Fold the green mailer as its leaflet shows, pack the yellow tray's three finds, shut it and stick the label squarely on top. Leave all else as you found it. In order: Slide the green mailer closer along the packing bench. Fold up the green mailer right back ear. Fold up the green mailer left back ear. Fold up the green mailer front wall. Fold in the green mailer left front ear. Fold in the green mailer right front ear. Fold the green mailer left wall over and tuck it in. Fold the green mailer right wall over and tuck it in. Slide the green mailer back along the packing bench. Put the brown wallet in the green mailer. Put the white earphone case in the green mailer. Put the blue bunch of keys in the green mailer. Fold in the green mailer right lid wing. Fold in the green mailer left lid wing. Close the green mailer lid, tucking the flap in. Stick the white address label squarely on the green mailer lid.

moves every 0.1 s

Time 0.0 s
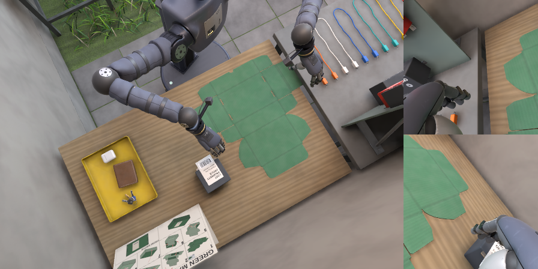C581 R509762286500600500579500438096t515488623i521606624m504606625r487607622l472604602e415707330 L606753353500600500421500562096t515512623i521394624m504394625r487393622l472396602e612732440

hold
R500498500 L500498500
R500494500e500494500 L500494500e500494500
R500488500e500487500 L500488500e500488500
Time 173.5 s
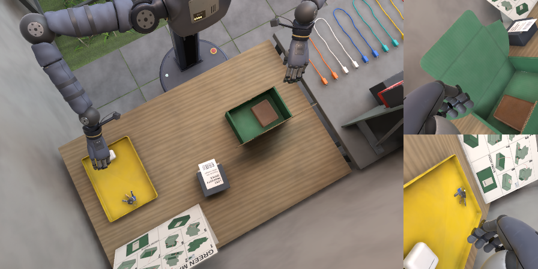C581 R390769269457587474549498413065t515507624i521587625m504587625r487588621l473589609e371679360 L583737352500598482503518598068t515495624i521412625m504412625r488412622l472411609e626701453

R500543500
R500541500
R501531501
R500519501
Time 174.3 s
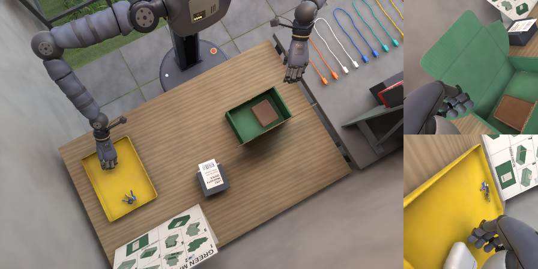C581 R390787269457587474549498413064t515507624i521587625m504587625r487588621l473589609e371691354 L583737352500598482503518598068t515495624i521412625m504412625r488412622l472411609e626701454

Rt500505500m500495500r500495500l500494500
Ri500495500m500495500r500495500l500495500
Rt500504500i500495500m500495500r500495500l500495500
Rt500504500i500495500m500495500r500495500l500495500
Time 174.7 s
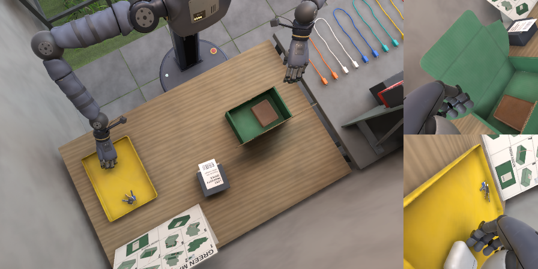C581 R390787269457587474549498413052t515513624i521579625m504580625r487581621l473581609e371691355 L583737352500598482503518598068t515495624i521412625m504412625r488412622l472411609e626701454

Rt500504500i500495500m500495500r500495500l500495500
Rt500504500i500495500m500495500r500495500l500495500
Rt500504500i500495500m500495500r500495500l500495500
Rt500504500i500495500m500495500r500495500l500495500
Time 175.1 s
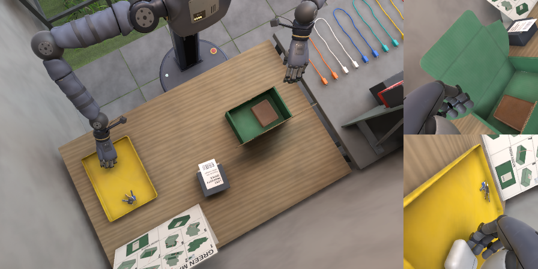C581 R390787269457587474549498413044t515515625i521574625m504574626r488574622l473574609e371691355 L583737352500598482503518598068t515495624i521412625m504412625r488412622l472411609e626701453

Rt500503500i500499500m500499500r500494500
Rt501510498i500497499m500499499
Rt501517497i500494499m500497499
Rt501518497i500491499m500495499
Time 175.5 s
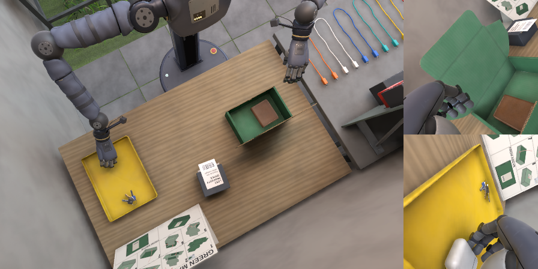C581 R390787269457587474549498413041t515518624i521575626m504575626r488569621l473572609e371691355 L583737352500598482503518598068t515495624i521412625m504412625r488412622l472411609e626701454

Ri500489498m500493498r500498500l499498500
Ri499488498m500492498
Rl500498500
Rt501517497
R500499500
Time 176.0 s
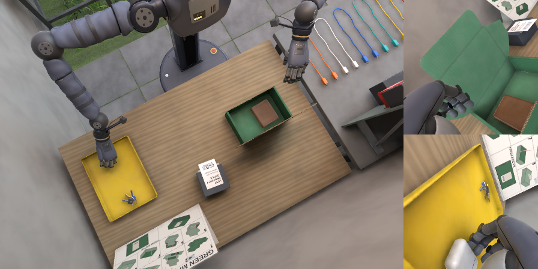C581 R390787269457587474549498413041t515518624i521574626m504574625r488567621l473570609e371691355 L583737352500598482503518598068t515495624i521412625m504412625r488412622l472411609e626701454

R500496500
R500491500
R500479501
R500467501
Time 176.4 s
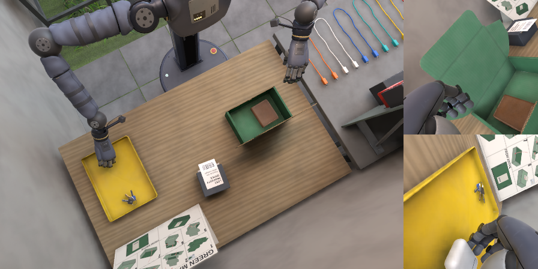C581 R390781269457587474549498413041t515518624i521574626m504574625r488567621l473570609e371689356 L583737352500598482503518598068t515495624i521412625m504412625r488412622l472411609e626701454

R499455500
R504452501500499500500
R524465508499493500500
R546482516499487499500
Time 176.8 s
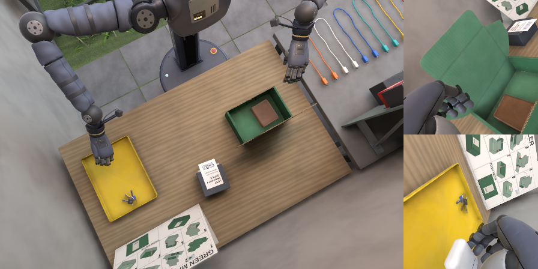C581 R397765271459586470555497417041t515518624i521574626m504574625r488567621l473570609e371677362 L583737352500598482503518598068t515495624i521412625m504412625r488412622l472411609e626701453

R558493519498486499500
R561496519499489499500t500517497
R562498519499490499500
R561498519499491500500
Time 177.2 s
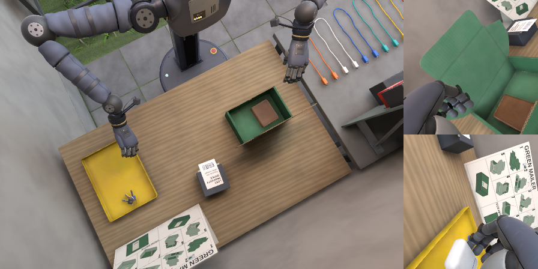C581 R419763278465586463567495426041t515518624i521574626m504574625r488567621l473570609e371680361 L583737352500598482503518598068t515495624i521412625m504412625r488412622l472411609e626701453

R561498520500491500500
R561498520500491500500
R561498519500492499500
R562498519500492499500
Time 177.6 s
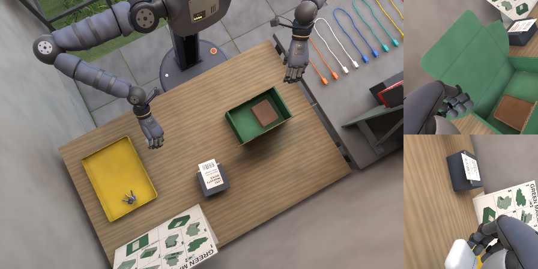C581 R449762287471586458577495436041t515518624i521574626m504574625r488567621l473570609e373692351 L583737352500598482503518598068t515495624i521412625m504412625r488412622l472411609e626701453

R561498519500492500500
R561498520500492500500e527551464
R561498520500492500500e536551463
R562497520499493500500e545550462
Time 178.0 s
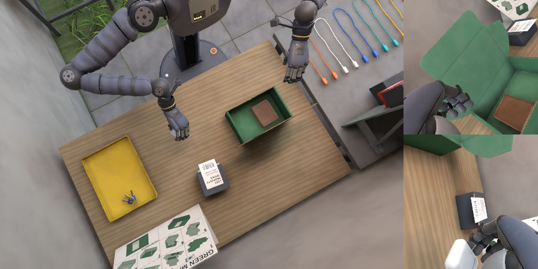C581 R475761295476586455583495445041t515518624i521574626m504574625r488567621l473570609e384713336 L583737352500598482503518598068t515495624i521412625m504412625r488412622l472411609e626701453

R562498520500493500500
R562498520500493500500
R561497520500493500500
R561497520500492500500
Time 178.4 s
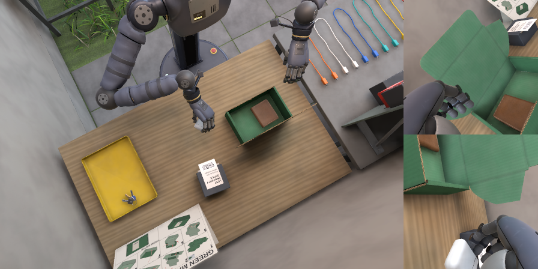C581 R498760303479586453588495453041t515518624i521574626m504574625r488567621l473570609e408732323 L583737352500598482502518598068t515495624i521412625m504412625r488412622l472411609e626701454

R561497520500492500500e567520482
R561497521500493501500e568514485
R562496521501493500500e568510491
R562497520501492500500e564506496
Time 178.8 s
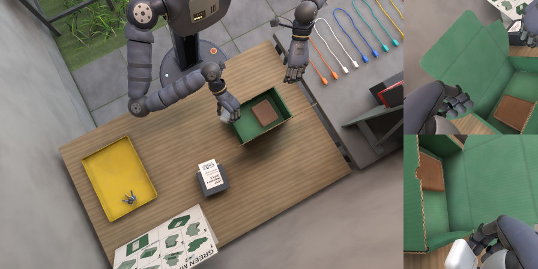C581 R528759312484586451593496464041t515518624i521574626m504574625r488567621l473570609e437739317 L583737352500598482502518598068t515495624i521412625m504412625r488412622l472411609e626701453

R561498517501491501500
R556499514502491501500
R535499509502494500500
R513500503
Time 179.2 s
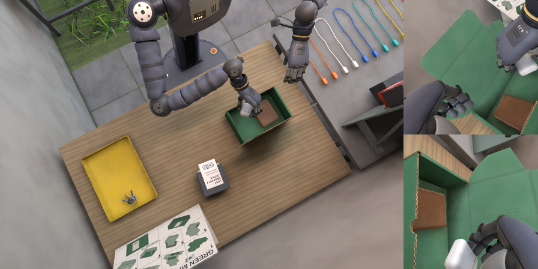C581 R547759318488587452596499473041t515518624i521574626m504574625r488567621l473570609e458739317 L584738352500598482502518598068t515495624i521412625m504412625r488412622l472411609e626701453

R500500500500499499500
hold
R501503497t499517497
R511519482
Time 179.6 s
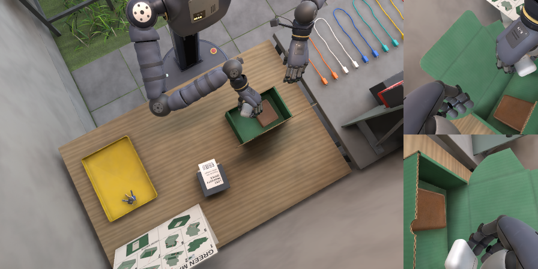C581 R548760316489587451596498474041t514518624i521573626m504574625r488567621l473570609e458739318 L583737352500598482503518598068t515495624i521412625m504412625r488412622l472411609e626701453

R520537468
R517547471
R510547482e499512508
R504541492
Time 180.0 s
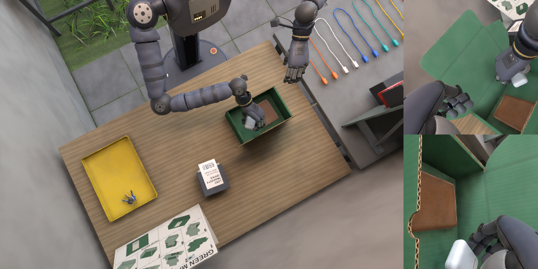C581 R554779306488587452596499473041t513518624i521573626m504574625r488567621l473570609e458744320 L583737352500598482503518598068t515495624i521412625m504412625r488412622l472411609e626701454

R501533498
R499523501t502518497i500490498
R500513500t501513498i500492499m500495499
R500506499t500504500i500497500m500498500
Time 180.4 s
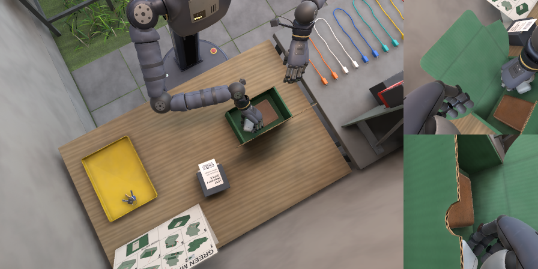C581 R554787306488587452596498474041t514517624i521574626m504574626r488567621l473570609e457748323 L583737352500598482503518598068t515495624i521412625m504412625r488412622l472411609e626701454

Rt500499500i500501500m500501500r500501500l500501500
Rt500498500i500502500m500502500r500503500l500503500
Rt500497500i500503500m500503500r500504500l500504500
Rt500496500i500504500m500504500r500505500l500505500
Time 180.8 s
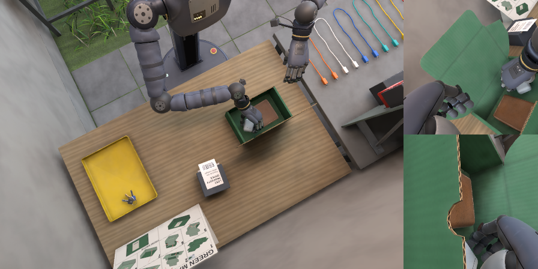C581 R554787306489587452596498474047t514514625i521576626m504577626r488571621l473573609e457748323 L583737352500598482503518598068t515495624i521412625m504412625r488412622l472411609e626701454

Rt500498500i500504500r500510500l500510500
Rt501500500l500507500
Rl500505500
Rt501501500
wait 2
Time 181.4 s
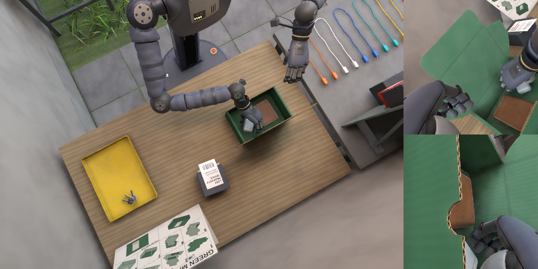C581 R554787306489587452596498474051t515514625i521580626m504580626r487580621l473582609e457748323 L583737352500598482503518598068t515495624i521412625m504412625r488412622l472411609e626701454

R500483500
R499466501
R497455505
R493454512e504483489
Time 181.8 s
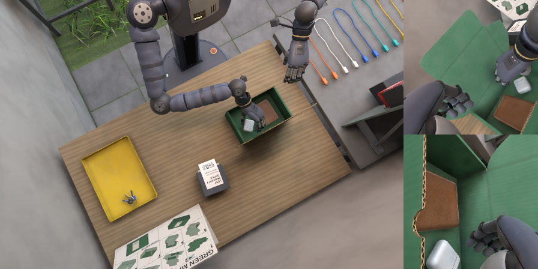C581 R554776307489587451596498474051t515514625i521580626m504580626r487580621l473582609e457744321 L583737352500598482503518598068t515495624i521412625m504412625r488412622l472411609e626701454

R487453526e503484490
R482456535
R486472526
R494490510
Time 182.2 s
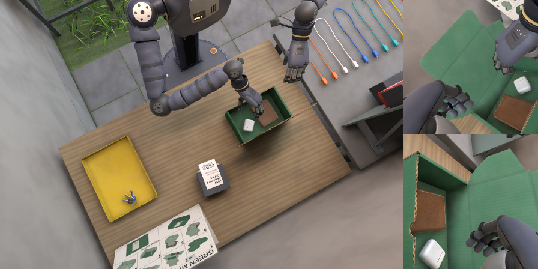C581 R548759318489587451596497474051t515514625i521580626m504580626r487580621l473582609e458739317 L583737352500598482503518598068t515495624i521412625m504412625r488412622l472411609e626701454

hold
hold
hold
hold
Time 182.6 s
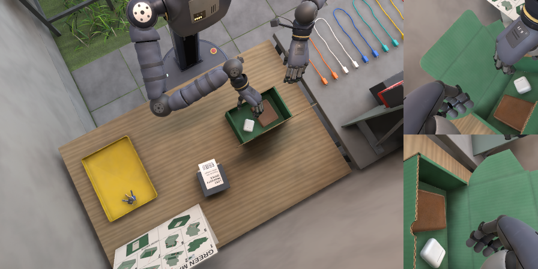C581 R548759318489587452596498474051t515514625i521580626m504580626r487580621l473582609e458739317 L583737352500598482503518598068t515495624i521412625m504412625r488412622l472411609e626701454

Ri500501500m500499499
Rt500494501i499508501m500489495r500494498l500498500
Rt500485501i497516501m501474480r501474487l502483498
Rt500479499i495518499m502468462r502463468l506463483
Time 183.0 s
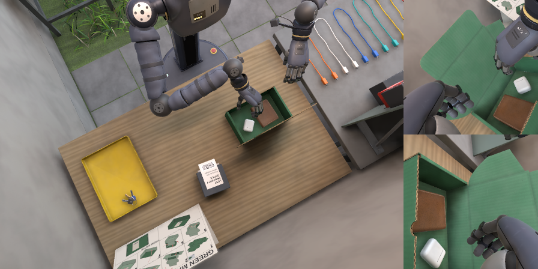C581 R548759318489587452596498474053t515510625i520585627m504572622r488575620l473580609e459739318 L583737352500598482503518598068t515495624i521412625m504412625r488412622l472411609e626701454

Rt501481498i496516497m502479458r502470454l506461461
Rm501492473r501488462l502478456
Ri499505498r501498480l501495473
Rm500499496
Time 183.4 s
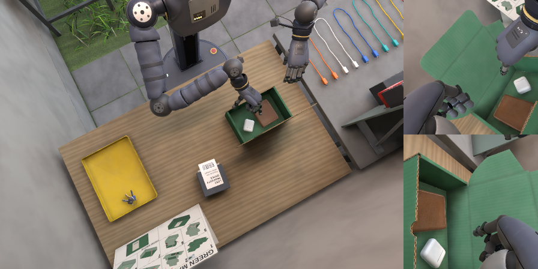C581 R548759318489587452596498474071t515488623i516605624m506544576r490540569l478538564e459739318 L583737352500598482503518598068t515495624i521412625m504412625r488412622l472411609e626701454

Rr500500498l501500498
Rl501500498
Rr500501499
hold
Rl500500499
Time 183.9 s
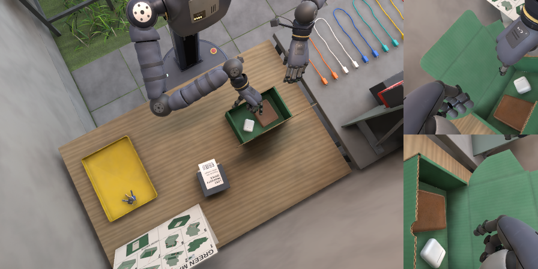C581 R548759318489587452596498474071t516488623i515606623m506543574r490540566l479538561e459739318 L583737352500598482503518598068t515495624i521412625m504412625r488412622l472411609e626701454

R489498492501505500500t500513501i500485502l500501499
R470495477504512499500t500511501i500481497
R456496465505517497500t500512500i500484494
R451499461505518496500t500509495i501487483
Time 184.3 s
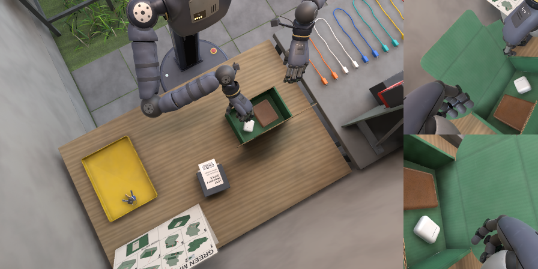C581 R534757308483590459590497457047t516502624i515585619m506543574r490540566l479539560e449739316 L583737352500598482503518598068t515495624i521412625m504412625r488412622l472411609e626701454

R450503461505517497500t500512488i501489486e454496500
R451505462504516498500t500512484i501490492e454494502
R452506462504516497500t500510487i501490498e455494505
R452507462503516497500t501512493i501488500
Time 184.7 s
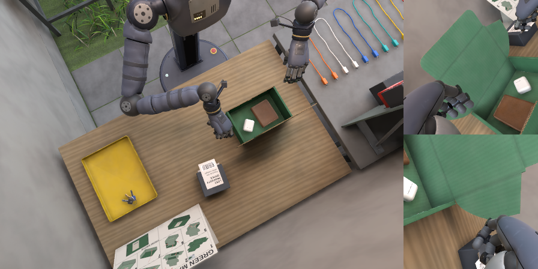C581 R513760292479593470577497436024t516517608i517570608m506543574r490540566l479539560e430737317 L584737352500598482503518598068t515495624i521412625m504412625r488412622l472411609e626701454

R452508462503515497500t501510498i501495500
R451509462503514497500t501511500i500495500
R451509462503515497500t501507500
R451508463502515497500t500506500i500497500
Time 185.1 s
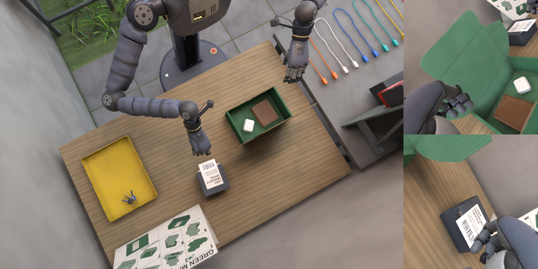C581 R493764276477595479561497421009t517529607i518564608m506543574r490541566l479539560e413734322 L583737352500598482503518598068t515495624i521412625m504412625r488412622l472411609e626701454

R452508463502514497500t500497499i501497499r500500499l500500499
R451508463502514497500t500498500i500499500e474486509
R450508463502514497500t500499499i500498499
R450507463502514497500t500504498i500495498m500501498r500500498l500500499
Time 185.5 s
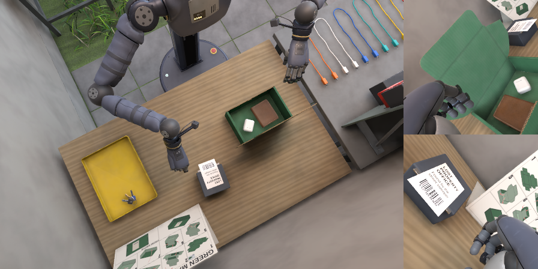C581 R472767260478597487543497410009t517529606i518562607m506543574r490540565l479539559e402729326 L583737352500598482503518598068t515495624i521412625m504412625r488412622l472411609e626701454

R450507464502514497500t500501500i500499500m500501500r500500501l500500501
R449507465501514496500t500503499i500498499m501500500r499500500l501500500
R449506465501514496500t500501501i499503501m500500502r500500501l500500501
R449504465501514496500
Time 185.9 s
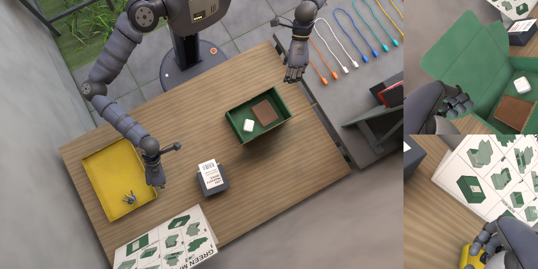C581 R450770245482598494523498403006t517532606i518561607m506543574r490540566l479539560e396726329 L583737352500598482503518598068t515495624i521412625m504412625r488412622l472411609e626701454

R449504466501514496500
R448503466500514496500
R447502467500515495500
R447500467500515495500e507496493
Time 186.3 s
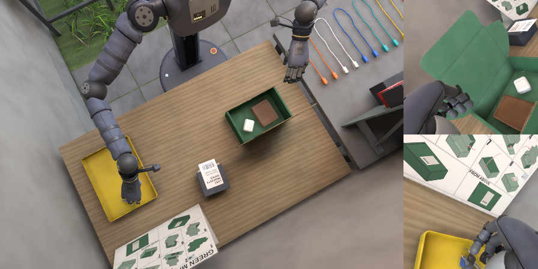C581 R428771231488599499502499400006t517532606i518563608m506544575r490540566l478539560e396725328 L583737352500598482503518598068t515495624i521412625m504412625r488412622l472411609e626701454

R449499467499515493500e510496490
R452500467498516491500e515497488
R464501475498513492500
R483500488
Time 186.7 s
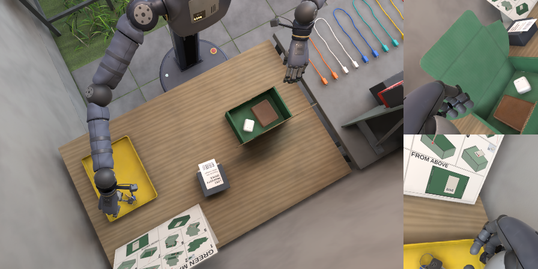C581 R411771219499600499483499401006t517532606i518563608m506544575r490540566l478539560e402724323 L583737352500598482503518598068t515495624i521412625m504412625r488412622l472411609e626701454

R497499497499501499500
hold
hold
R495518503
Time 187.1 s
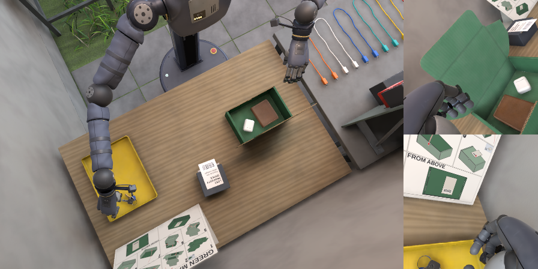C581 R411771218500600498482498402006t517532606i518563608m506544575r490540566l478539560e403724323 L583737352500598482503518598068t515495624i521412625m504412625r488412622l472411609e626701454

R489536505
R490545504
R495542502
R499532501
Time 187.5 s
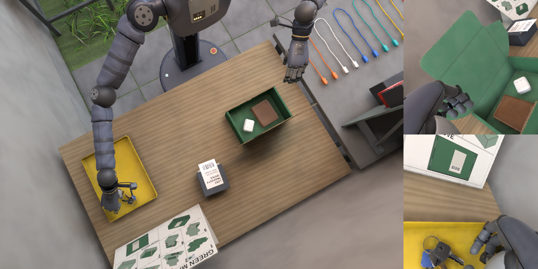C581 R407790220500600498482498402006t517532606i518563608m506544575r490540566l478539560e404729324 L583737352500598482503518598068t515495624i521412625m504412625r488412622l472411609e626701454

R500518500
hold
R500501501
hold
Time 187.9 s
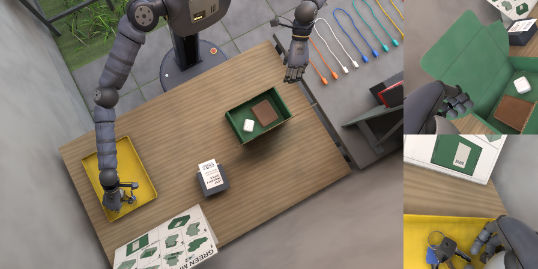C581 R407792220500600498482498402006t517532606i518563608m506544575r490540566l478539560e406731324 L583737352500598482503518598068t515495624i521412625m504412625r488412622l472411609e626701454

R500500500
hold
hold
R500500500
R500501500
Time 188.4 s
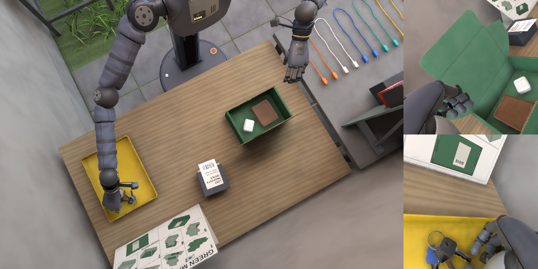C581 R407792220499600498482498402006t517532606i518563608m506544575r490540566l478539560e406731324 L583737352500598482503518598068t515495624i521412625m504412625r488412622l472411609e626701454

hold
hold
hold
R501501500t500502499i500498499m500500499
R505501500t501504498i501496498m500500497r500500498l501500498
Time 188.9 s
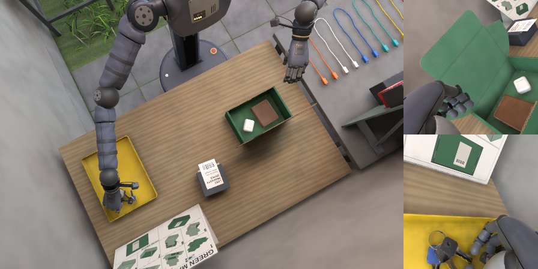C581 R407793220500600498482498402005t517533606i518562607m506544574r490540566l478539560e406731324 L583737352500598482503518598068t515495624i521412625m504412625r488412622l472411609e626701454

R508501499t500501500i500499500m500500499r499500500l501500500
R508502498t500502499i500498499r500500499l500500499
R506501499t500502501i500496501m500500502r500500501l500500501
R503501500t500503501
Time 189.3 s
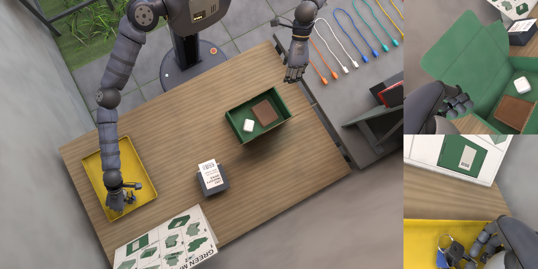C581 R410793219499600498482498402000t517536605i518558607m506543574r490540565l479539559e408732323 L583737352500598482503518598068t515495624i521412625m504412625r488412622l472411609e626701454

Ri500496501
R500501500t500502501i500495501
Rt500498500i500499500
Rt501501498i501497498m500500499r500500499l500500499
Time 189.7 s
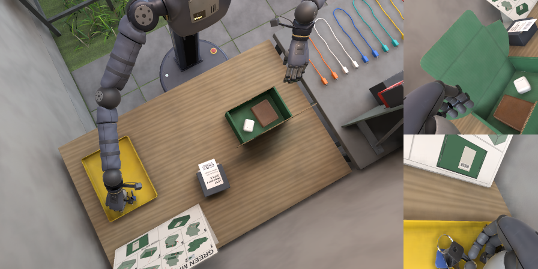C581 R410793219500600498482498402000t517536606i519556608m506543574r490540566l479539560e408732323 L583737352500598482503518598068t515495624i521412625m504412625r488412622l472411609e626701454

Rt501502497m500500497r500500497l500500497
Rt500504498i500497498
Rt500504499i500497499m500500497r500500497l501500497
Rm500500497r500501498l501501498
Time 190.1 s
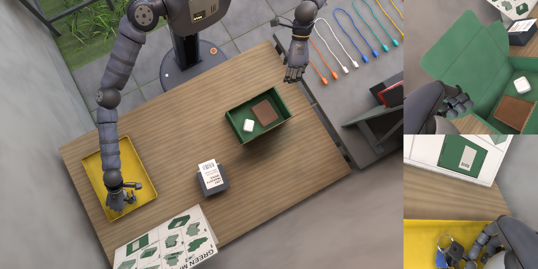C581 R410793219500600498482498402000t518536605i519555607m506544571r490540563l479539557e408732323 L583737352500598482503518598068t515495624i521412625m504412625r488412622l472411609e626701454

Rr500501498
hold
hold
R500497499
R500494499
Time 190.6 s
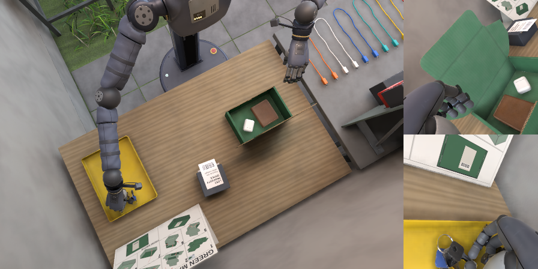C581 R410793219499600498482498402000t518536606i519555608m506544569r490541561l479540555e408732323 L583737352500598482503518598068t515495624i521412625m504412625r488412622l472411609e626701454

R500491499
R500487500
R500479500
R500471500
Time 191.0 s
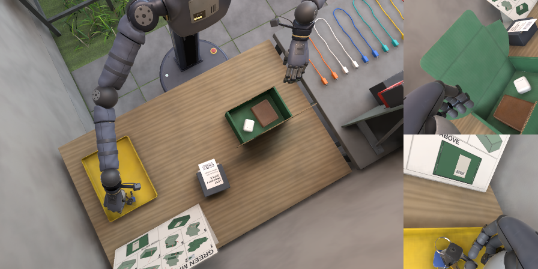C581 R411786219499600498482498402000t518536606i519555608m506544569r490541561l479540555e406730324 L583737352500598482503518598068t515495624i521412625m504412625r488412622l472411609e626701454

R500462500t500504498i501496498m500500499
R502457502
R517465512500495500500t500506497i501494497m500501498r500501498l500500498
R534476523500490500500
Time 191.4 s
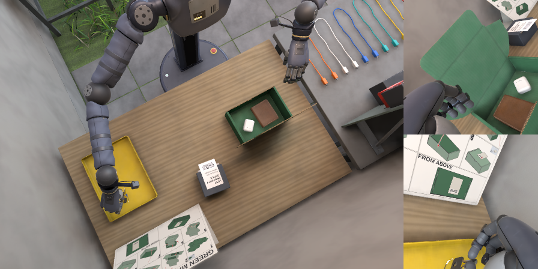C581 R415771222499600497487497401000t517536606i519556608m506544567r490542560l479540554e400725325 L583737352500598482503518598068t515495624i521412625m504412625r488412622l472411609e626701454

R542485530501489500500t501507497i501493496m500501498r500501498l500501498
R544488531501490500500
R545491531501491499500t501508496i502492495m500500497r499501498l500501498e487494509
R546492532500492499500
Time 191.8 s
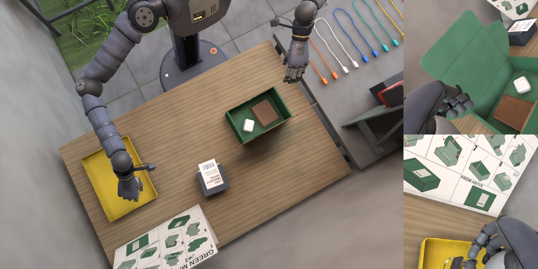C581 R434766235500600498501498400000t517536606i519555608m506545564r490543558l478541552e393723330 L583738352500598482503518598068t515495624i521412625m504412625r488412622l472411609e626701453

R546492532500493500500
R546492532501493500500
R546493531501492499500
R546494531501492499500
